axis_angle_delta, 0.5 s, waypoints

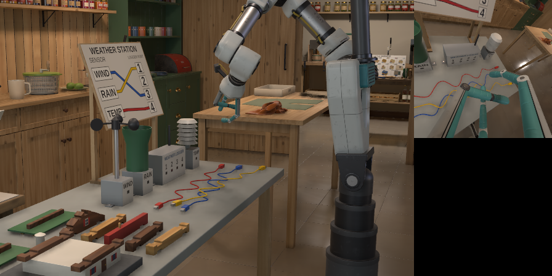R 489 -63 1026, 53 -54 -65, -71 -70 0, 55, tips 0 53 154, 21 12 200, -21 12 200. Base. Camera -299 1773 1305, 41 -90 -18, -91 -41 1

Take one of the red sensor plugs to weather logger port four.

position: 7.2 11.6 -10.8; rotation: 0.59 0.40 0.71 34.7; gripper: 5.5; thumb: 0.0 0.0 0.0; index: 0.0 -0.1 0.0; middle: 0.0 0.0 0.0
base: 0.0 0.0 0.0
